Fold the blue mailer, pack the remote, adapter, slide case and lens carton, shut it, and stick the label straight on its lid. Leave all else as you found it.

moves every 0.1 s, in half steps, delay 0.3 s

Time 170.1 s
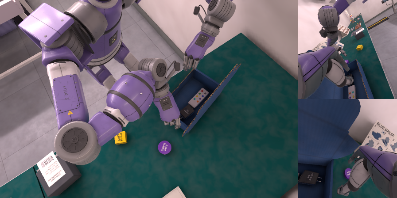C567 R500670299500600501536501407052t515501624i515592625m507544574r490540566e441610267 L521662350485597479557525578010t515471624i515435625m507457574r490460566e549622451

R532534409499438498500
R533536424497446499500 L503500501
R526532440499456498500
R515520464499474498500
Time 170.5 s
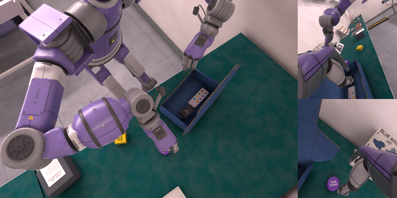C567 R498670276499600502564502423052t515501624i515592625m507544574r490540566e413610264 L521662350485597479557526578010t515471624i515435625m507457574r490460566e549622451

R506508485
hold
hold
hold
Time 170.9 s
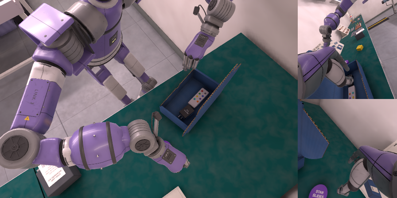C567 R503676263499600500585501447052t515501624i515592625m507544574r490540566e409612265 L521662350485597479557526578010t515471624i515435625m507457574r490460566e549622451

hold
R501502502
hold
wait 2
B497502499
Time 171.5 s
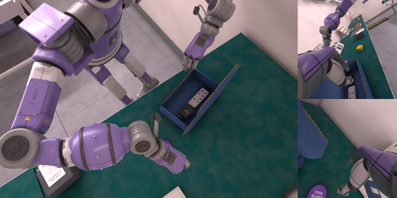C567 R503676263499600500585501447052t515501624i515592625m507544574r490540566e410612265 L521662350485597479557526578010t515471624i515435625m507457574r490460566e549622451

B489507494
B478514486
B466522479
B458529474
B453532471
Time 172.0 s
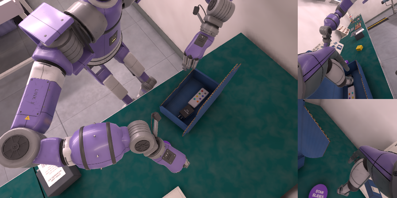C567 R502677264499600500584501446052t515501624i515592625m507544574r490540566e408612267 L520663351484597480557526578010t515471624i515435625m507457574r490460566e549622452

B452533470
B454531471
R500500500 B460527475
B469520481
